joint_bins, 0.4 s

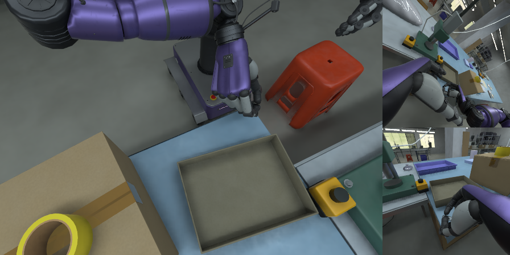R joints 82 46 -103 133 19 -89 151, 693 -207 67, 40 41 -82, 72 -70 0, 0, tips 29 62 196, 32 100 198, 10 77 118, -18 72 105, -38 70 95. L joints 32 45 -27 139 63 -53 105, 572 56 334, -12 -98 -16, -93 5 35, 168, tips 26 18 216, 37 -182 218, 7 -183 219, -22 -184 213, -49 -181 180. Torso joints 395. Camera 941 -565 669, -41 16 -90, 41 91 -2

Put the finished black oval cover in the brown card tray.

142 148 133 113 144 171 95 0 127 129 128 127 126 127 129 129 124 128 129 125 128 129 125 128 128 128 128 128 128 128 255 128 128 128 128 128 128 128 128 128 128 128 128 128 128 128 127
